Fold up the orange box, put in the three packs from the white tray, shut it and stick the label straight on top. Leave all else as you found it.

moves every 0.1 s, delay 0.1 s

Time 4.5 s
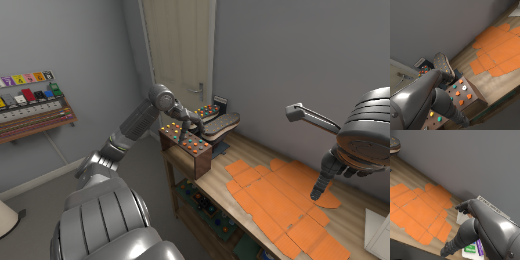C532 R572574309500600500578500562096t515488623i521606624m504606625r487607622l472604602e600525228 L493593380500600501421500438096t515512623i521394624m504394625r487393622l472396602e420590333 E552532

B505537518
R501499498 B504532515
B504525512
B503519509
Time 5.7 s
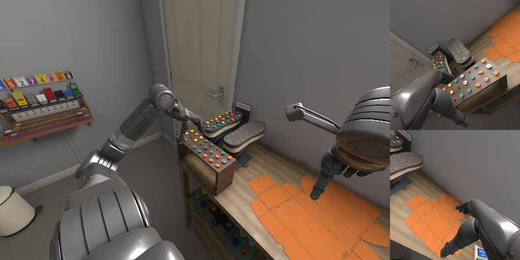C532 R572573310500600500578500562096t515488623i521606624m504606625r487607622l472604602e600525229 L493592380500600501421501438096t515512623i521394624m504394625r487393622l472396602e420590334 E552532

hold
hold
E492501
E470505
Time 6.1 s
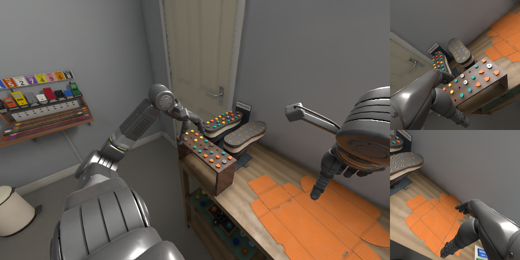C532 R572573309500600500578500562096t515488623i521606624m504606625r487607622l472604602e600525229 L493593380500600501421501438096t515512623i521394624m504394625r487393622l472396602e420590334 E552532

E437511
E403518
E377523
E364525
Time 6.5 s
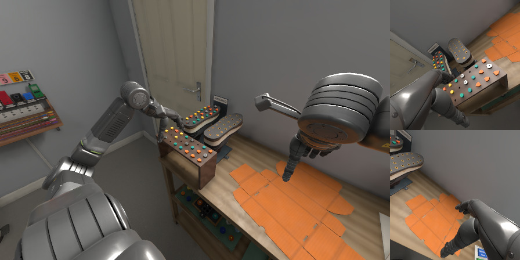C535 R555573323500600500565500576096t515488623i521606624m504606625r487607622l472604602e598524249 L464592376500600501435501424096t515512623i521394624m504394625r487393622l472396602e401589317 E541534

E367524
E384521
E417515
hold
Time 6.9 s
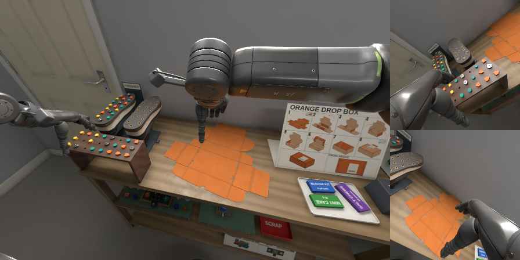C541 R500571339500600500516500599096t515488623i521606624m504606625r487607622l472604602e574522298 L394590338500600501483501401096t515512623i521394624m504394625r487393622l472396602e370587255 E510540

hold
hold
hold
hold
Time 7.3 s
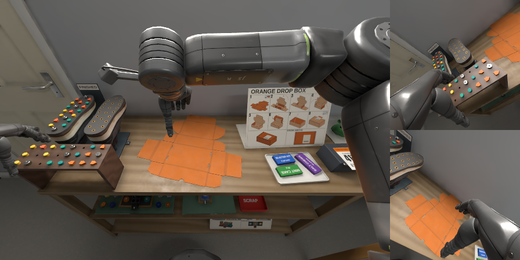C542 R482570338500600500500500600096t515488623i521606624m504606625r487607622l472604602e562522310 L378589320500600501500501400096t515512623i521394624m504394625r487393622l472396602e368586234 E500542

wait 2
R500500499
R498501498498501502500
R495505496496502505500
R490509494492503509500e499509504
R485513491488504513500e499512505 L501499500
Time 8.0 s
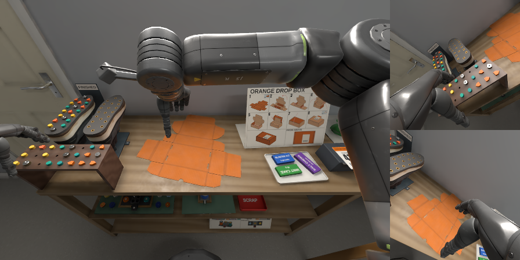C542 R481571338497600498501502600096t515488623i521606624m504606625r487607622l472604602e562523311 L378589320500600501500501400096t515512623i521394624m504394625r487393622l472396602e368586234 E500542

R479515488484507517500e499516506
R474516484479509521500e501521507
R470515481475512525500e499525508
R466511478470515528500e502529508
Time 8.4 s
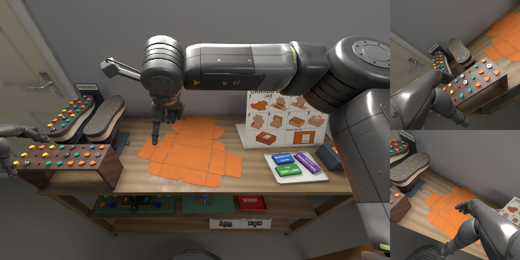C542 R472577332476595479506523597096t515488623i521606624m504606625r487607622l472604602e562529313 L378589320500600500500500400096t515512623i521394624m504394625r487393622l472396602e368586234 E500542

R463506476464519530500e501533508
R461498477459522531500e502536507
R461488479454524532500e501540506
R464478483449525532500e503541504
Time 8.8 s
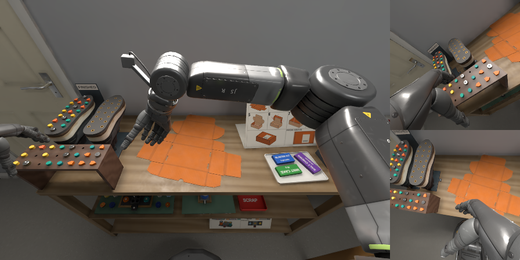C542 R455578322436560453510568573096t515488623i521606624m504606625r487607622l472604602e563541316 L378589320500600501500501400096t515512623i521394624m504394625r487393622l472396602e368586234 E500542

R470466489445526531500e504537502
R478457497441526530500e506534500
R487451506439525529500e509534498
R496448516436524528500e511533496
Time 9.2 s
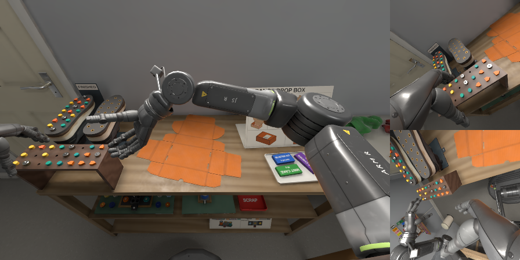C542 R441564318408493462489599508096t515488623i521606624m504606625r487607622l472604602e565555317 L378589320500600500500500400096t515512623i521394624m504394625r487393622l472396602e368586233 E500542

R505450525435521526500e511531495
R514455535433519525500e512529494
R522464542432518524500e512526494
R529476548429517523500e513526492
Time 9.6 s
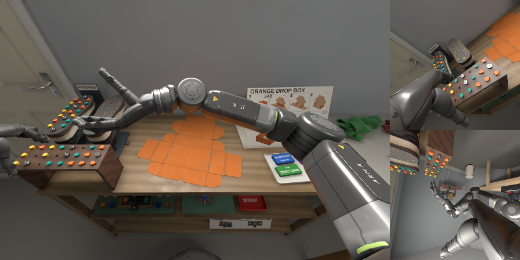C542 R442544329415451519450563441096t515488623i521606624m504606625r487607622l472604602e569567315 L378589320500600501500501400096t515512623i521394624m504394625r487393622l472396602e368587234 E500542

R534491550429515522500e513526491
R536507549428513521500e513525490
R537523544428512520500
R537537537428512519500
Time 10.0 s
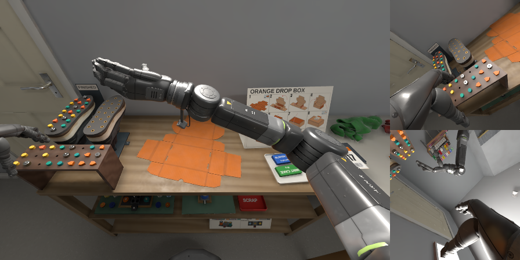C542 R455540351438478575429476434096t515488623i521606624m504606625r487607622l472604602e575576312 L378589320500600501500501400096t515512623i521394624m504394625r487393622l472396602e368587234 E500542

R537548528429512517500
R537557517430512515500
R536560505435513511500
R537561495441514507500
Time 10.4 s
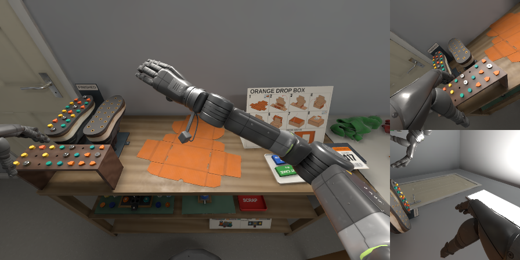C542 R469561363448544573435424500096t515488623i521606624m504606625r487607622l472604602e581585307 L378589320500600501500501400096t515512623i521394624m504394625r487393622l472396602e368587233 E500542

R538557489448516503500
R542553485455517499500
R544547484462517495500e516507489
R548540484469517492500
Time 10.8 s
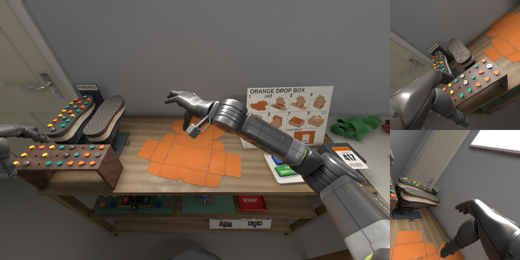C542 R484586359456583535447444564096t515488623i521606624m504606625r487607622l472604602e588590302 L378589320500600501500501400096t515512623i521394624m504394625r487393622l472396602e368587233 E500542

R550535484474518489500
R551528485479518487500
R550523486483517487500
R548517488487516487500
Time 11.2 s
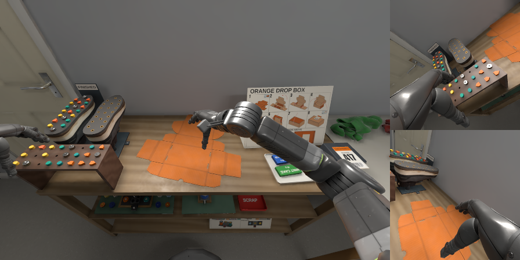C542 R503601352472596510462480590096t515488623i521606624m504606625r487607622l472604602e595590298 L377589320500600501500501400096t515512623i521394624m504394625r487393622l472396602e368586234 E500542

R545513490490514488500e512496493
R541509491492513488500
R537507491494512489500
R531504492495510491500
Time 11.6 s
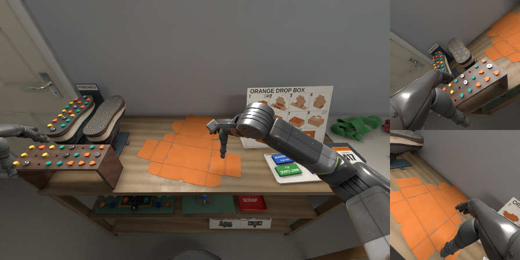C542 R522607347489599499480499598096t515488623i521606624m504606625r487607622l472604602e601588295 L377589320500600501500501400096t515512623i521394624m504394625r487393622l472396602e368587234 E500542

R525503493496508493500
R519501495497506495500
R513501496498504496500
R508500498
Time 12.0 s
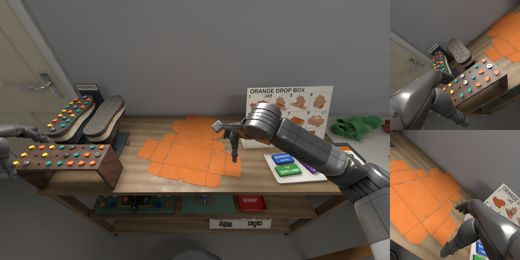C542 R532609344499600494492506599096t515488623i521606624m504606625r487607622l472604602e604586293 L377589320500600501500501400096t515512623i521394624m504394625r487393622l472396602e368587234 E500542

R503500499500501499500
hold
hold
hold
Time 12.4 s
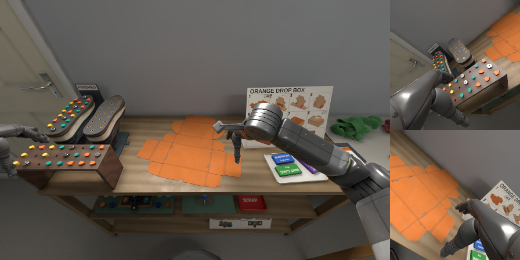C542 R534609343500600493495507600096t515488623i521606624m504606625r487607622l472604602e604586293 L377589320500600501500501400096t515512623i521394624m504394625r487393622l472396602e368587234 E500542

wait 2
R502499500
hold
R502499500
hold
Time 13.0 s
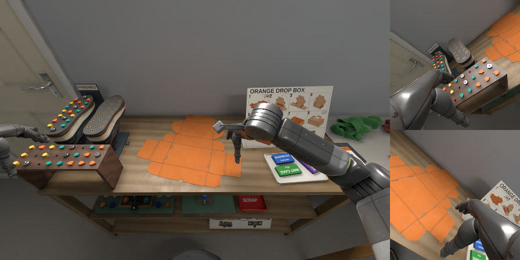C542 R534609343501600493494507600096t515488623i521606624m504606625r487607622l472604602e604586293 L377589320500600501500501400096t515512623i521394624m504394625r487393622l472396602e368587234 E500542

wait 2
L502499500
L504500501500500499500
L508502503500500498500e501503504
L513503506500501497500e502505508
L518505508499501497500e503507511
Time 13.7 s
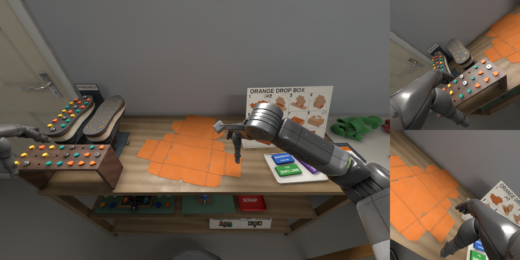C542 R534609343501600493494507600096t515488623i521606624m504606625r487607622l472604602e605586293 L379590320501600501500501400096t515512623i521394624m504394625r487393622l472396602e368587234 E500542

L523505510499501496500e504507514
L528506512499502495500e505508516
L533505513499503494500e505508519
L538504514499503494500e506508522
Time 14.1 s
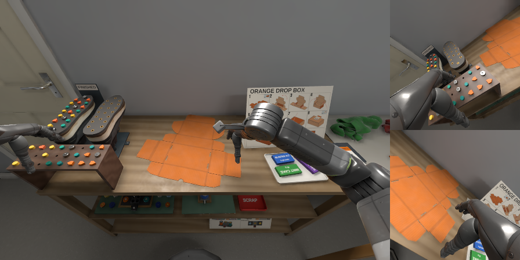C542 R534609343501600493494507600096t515488623i521606624m504606625r487607622l472604602e605586293 L387592324506600499498499400096t515512623i521394624m504394625r487393622l472396602e369590239 E500542

L543504515499503494500e507507525
L546502515499504494500e508506528
L550500515499505495500e509504531
L552497514499506496500e509501534
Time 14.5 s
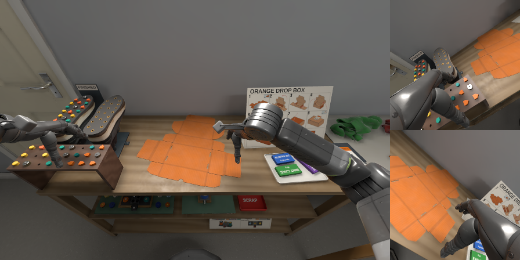C542 R534609343501600493494507600096t515488623i521606624m504606625r487607622l472604602e604586293 L403594330514599497493498400096t515512623i521394624m504394625r487393622l472396602e372592249 E500542

L555495512499506497500e510497535
L555494509499506498500e510495535
L554492507499506499500e511491535
L552492504499506501500e510488535
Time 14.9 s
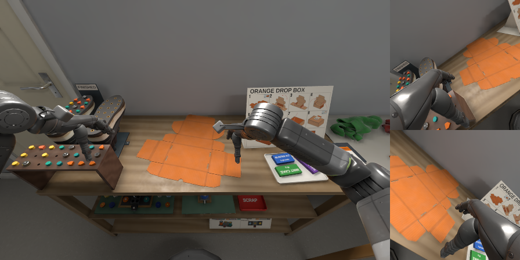C542 R534609343501600493494507600096t515488623i521606624m504606625r487607622l472604602e604586293 L424593335518598494485496401096t515512623i521394624m504394625r487393622l472396602e375591262 E500542

L549492502500506502500e510485533
L545493499500505503500e510483531
L541492497500505504500e510481529
L536493496501504505500e509479526
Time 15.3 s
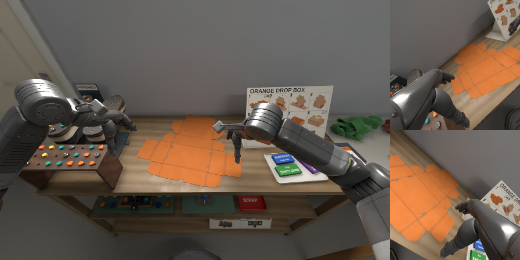C542 R534609343501600493494507600096t515488623i521606624m504606625r487607622l472604602e604586292 L443590336514599491477495403096t515512623i521394624m504394625r487393622l472396602e380586276 E500542

L531494495501504505500e508479523
L527496494501503505500e508479520
L521496494501502505500e507480517
L517497495501501505500e506481514
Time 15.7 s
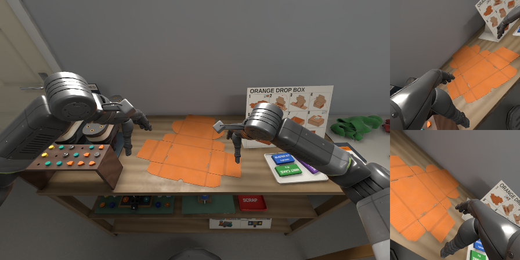C542 R534609343501600493494507600096t515488623i521606624m504606625r487607622l472604602e604586292 L455588334507599491473493404096t515512623i521394624m504394625r487393622l472396602e383577286 E500542

L513498496501501505500e504484511
L510498496501501504500e503486508
L506498497501501503500e504490506
L503499497e500494502
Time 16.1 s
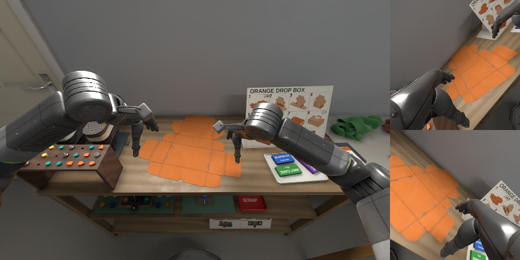C542 R534609343500600493494507600096t515488623i521606624m504606625r487607622l472604602e604586292 L461588333500600493472493404096t515512623i521394624m504394625r487393622l472396602e385570291 E500542

L502499498501500501500
hold
hold
hold
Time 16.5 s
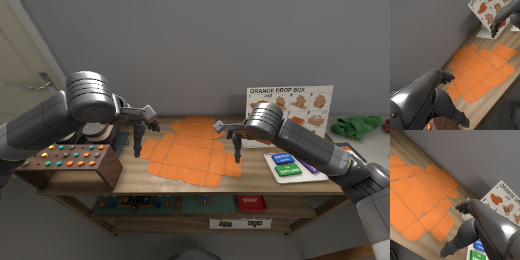C542 R534609343500600493494507600096t515488623i521606624m504606625r487607622l472604602e604586292 L462588333498600494471493404096t515512623i521394624m504394625r487393622l472396602e386569291 E500542

hold
hold
L500498498
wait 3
R502506503499500500500 L496511510499499500500
R504514507499501501500 L493524523498497500500
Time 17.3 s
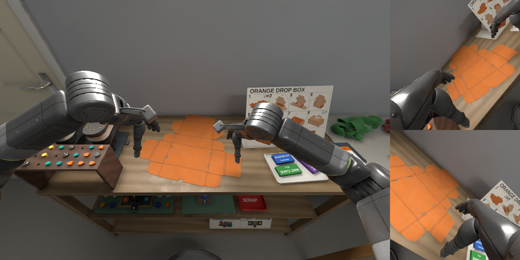C542 R534609343500600493494507600096t515488623i521606624m504606625r487607622l472604602e604586292 L462588333498600494471493404096t515512623i521394624m504394625r487393622l472396602e386568291 E500542

R506520510498502501500 L490536533498495499500
R506521511 L489539538498495499500
R507522512498502500500 L488541540498494500500
R507524513498502501500 L488541540499494500500
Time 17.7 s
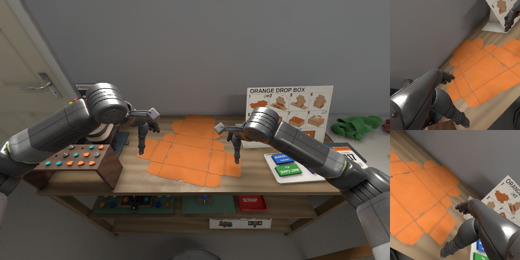C542 R536617347499600491496509599096t515488623i521606624m504606625r487607622l472604602e604588291 L457602346499599490477490403096t515512623i521394624m504394625r487393622l472396602e386574290 E500542

R507524513498502501500 L489541539499494500500
R507525513498502501500 L488542539499495499500
R507524513 L489541540499495499500
R507524513498502501500 L488541539498494499500
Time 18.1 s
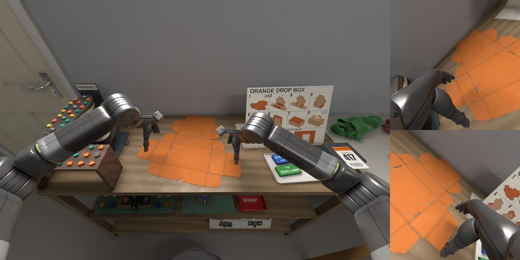C542 R539627353498599487499513599096t515488623i521606624m504606625r487607622l472604602e604591289 L453618362501599487484487402096t515512623i521394624m504394625r487393622l472396602e390580291 E500542

R506521512 L489538537499494500500
R505518509499501501500 L491534533499495500500
R504514507500501501500 L492528527500496500500e517505510
R504512506499501500500 L494521522500497500500
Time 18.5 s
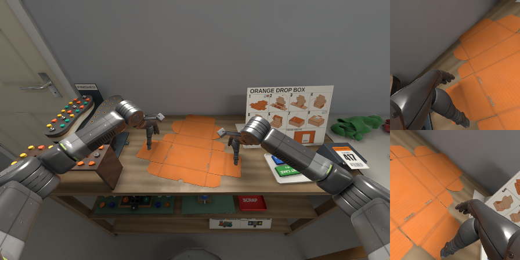C542 R541635357497599485500515599096t515488623i521606624m504606625r487607622l472604602e603594288 L449633376502599484491484402096t515512623i521394624m504394625r487393622l472396602e398585295 E500542

L496511512
R501502501 L499504505
hold
hold
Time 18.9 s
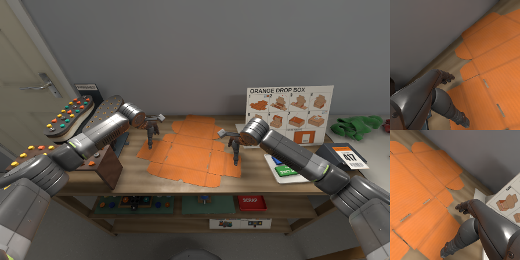C542 R542638359497599484501516599096t515488623i521606624m504606625r487607622l472604602e602595288 L447638380502599484493484402096t515512623i521394624m504394625r487393622l472396602e401586297 E500542

hold
L500499499
hold
R499498499
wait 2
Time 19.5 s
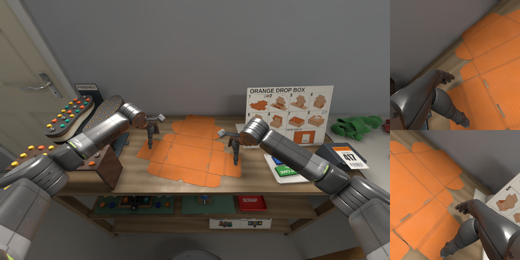C542 R542638359497599484501516599096t515488623i521606624m504606625r487607622l472604602e602595288 L447638381502599484493484401096t515512623i521394624m504394625r487393622l472396602e401586298 E500542

hold
R499508499 L500507499
R499516499 L500516500
R500522498 L500522499
R501519498 L500519498
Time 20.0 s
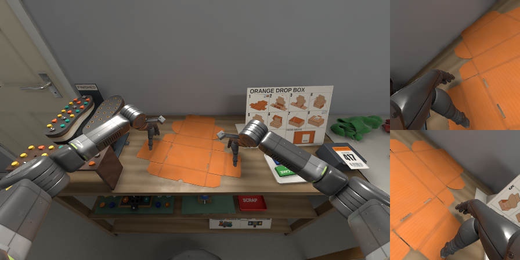C542 R541641359497599484501516599096t515488623i521606624m504606625r487607622l472604602e601596288 L447641381502599484493484401096t515512623i521394624m504394625r487393622l472396602e402588297 E500542

R502513490500499501500 L501512490500499500500
R503504481500498501500 L501504482500498500500
R504501471500496500500 L501501473500497500500
R505500467500495500500 L501501468499497500500
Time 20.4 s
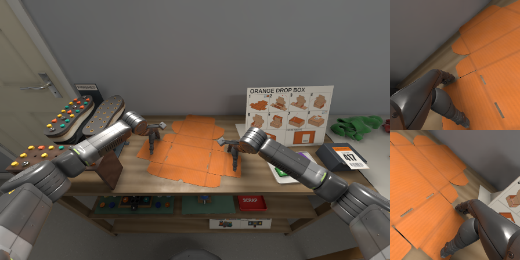C542 R542646356496599485499515599096t515488623i521606624m504608625r487607622l472604602e603598285 L448646378503599485495485401096t515512623i521394624m504392625r487393622l472396602e401590295 E500542

R505500466499494500500m500497501e520495482 L501501467499497500500m500503501
R506500466499494500500e520493482 L501500467499496500500
R506500466499494500500 L501500467499496500500m500504501
R505500467499495500500 L501500467498496500500
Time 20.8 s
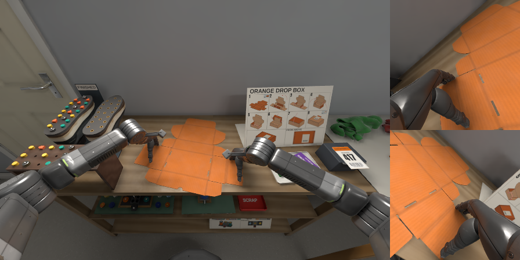C542 R544646344498599485492515599096t515488623i521606624m504607625r487607622l472604602e610597278 L448646366503599485499486401096t515512623i521394624m504392625r487393622l472396602e394592289 E500542

R504500470499496500500m500497501 L501501467498497500500e486499487
R504500474499496500500 L502501467499497500500m500503501
R503500480499497500500 L501501467499497500500
R503500486499498500500 L501500467499497500500
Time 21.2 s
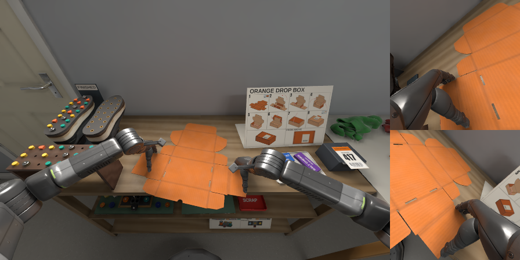C542 R546646332498599485486515598096t515488623i521606624m504607625r487607622l472604602e616595271 L449646354504599485503485401096t515512623i521394624m504393625r487393622l472396602e389592284 E500542

R501501492499499500500m500498500 L501500467498496500500
L501501468498496500500
L501501471499497500500
R500500500 L501501474499498500500
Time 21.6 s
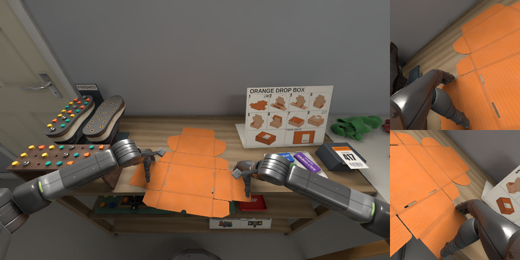C542 R546646329499599485484515598096t515488623i521606624m504607625r487607622l472604602e618594269 L449646342505599485508485401096t515512623i521394624m504394626r487393622l472396602e385593278 E500542

L501501480
R500499500 L501500487498499500500
R500494502 L500495495
R500488504 L500488500499499499500
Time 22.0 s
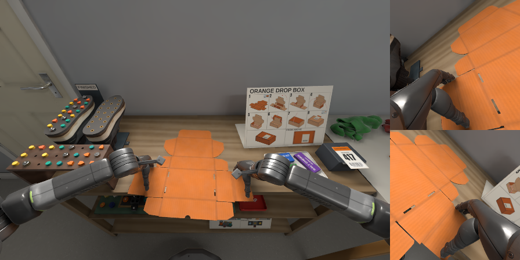C542 R547646329499599485484515598096t515488623i521606624m504607625r487607622l472604602e618594269 L450646335505599486510485402096t515512623i521394624m504394626r487393622l472396602e383593275 E500542

R500477504 L500477503m500501500
R500470501m500501500 L500470501m500499499
R500472500m500502500 L500472500m500498499
R500481499 L500481499e498490505
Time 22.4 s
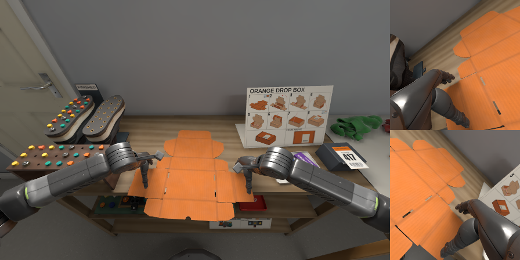C542 R547639330499599484484516597096t515488623i521606624m504605626r487607622l472604602e618592271 L450639335506599485511484402096t515512623i521394624m504395626r487393622l472396602e382591276 E500542

R500491500 L500491500
R500496500 L500496500
hold
hold
